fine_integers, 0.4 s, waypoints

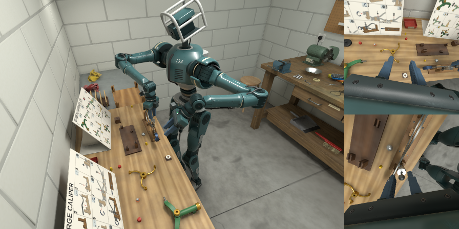R 335 47 166, 0 0 -100, -91 -41 0, 30. L 424 335 283, 59 -36 -72, -52 -86 0, 41. Base. Camera 822 936 896, -48 -66 -58, -80 60 -2
33487,4722,16580,26387,-16997,-44,2994,42372,33515,28317,26422,-7361,10652,4079,0,0,0

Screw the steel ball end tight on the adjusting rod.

33492,4740,18989,26387,-16985,-40,2994,42373,33514,28321,26422,-7362,10652,4079,-11,21,1
